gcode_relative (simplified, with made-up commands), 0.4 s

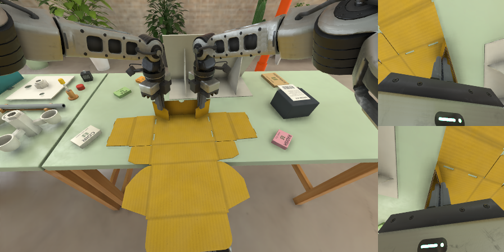R 551 -47 72, 0 0 -100, -82 -57 -1, 2. L 542 110 71, 1 0 -100, 88 -47 1, 2. Base. Head 0 48. Camera 118 0 426, 67 0 -74, 0 -100 0

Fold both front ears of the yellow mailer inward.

T1 G91 G1 X-10.7 Y-11.6 Z-0.3 A0.1 B0.1 C22.1 S0.0
T2 G91 G1 X-11.7 Y10.7 Z-0.2 A0.0 B0.1 C-22.0 S0.3
